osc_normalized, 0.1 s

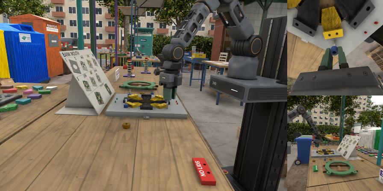R 502 122 86, 1 0 -100, -84 -54 -1, 18. Base. Camera 780 882 302, -20 -94 -26, -98 20 3

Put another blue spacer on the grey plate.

[-0.003, -0.002, -0.008, 0.000, 0.000, 0.000, 0.80, 0.000, 0.000, 0.000]
